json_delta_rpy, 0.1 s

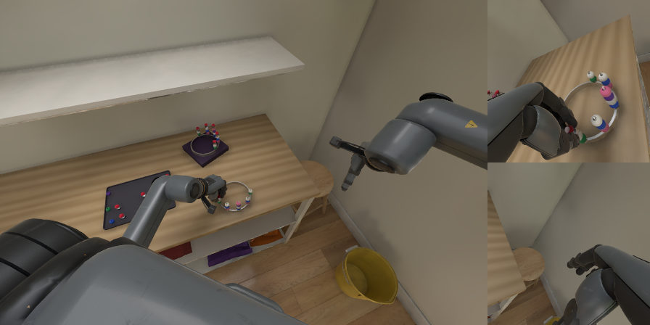R 520 -145 1074, 0 0 -100, 96 -28 0, 96, tips 17 -13 122, 29 106 123, 6 107 125, -18 107 121. L 410 247 852, -1 1 -100, -98 17 1, 6, tips 17 -36 123, 25 -59 124, 6 -58 124, -13 -40 64. Camera 120 27 1501, 58 23 -78, 36 -93 0

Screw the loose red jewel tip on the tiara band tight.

{"left": {"position": {"x": -0.2, "y": -0.3, "z": -0.7}, "rotation": {"roll": -0.1, "pitch": 0.2, "yaw": -8.7}, "grip": 0.00, "index": {"index_x": 0.0, "index_y": 1.0, "index_z": -0.1}, "ring": {"ring_x": 0.0, "ring_y": 0.0, "ring_z": -1.3}}}
